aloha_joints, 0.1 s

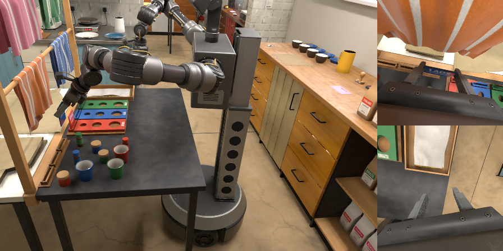R joints 129 40 -114 129 -72 18 -33, 441 -262 167, 10 1 -99, 49 -87 4, 61. L joints 115 43 -113 104 -64 -22 -24, 663 327 173, 66 8 -74, 13 -99 0, 70. Torso joints 626. Base. Camera 171 1295 722, -3 -85 -52, -100 0 5
[2.015, 0.743, -1.974, 1.824, -1.109, -0.387, -0.419, 0.63, 2.248, 0.696, -1.993, 2.248, -1.259, 0.316, -0.573, 0.55, 0.626, 0.000, 0.000, 0.000]

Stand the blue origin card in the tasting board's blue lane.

[2.016, 0.615, -1.972, 1.805, -1.144, -0.383, -0.300, 0.61, 2.246, 0.697, -1.994, 2.248, -1.258, 0.313, -0.574, 0.55, 0.627, 0.000, 0.000, 0.000]
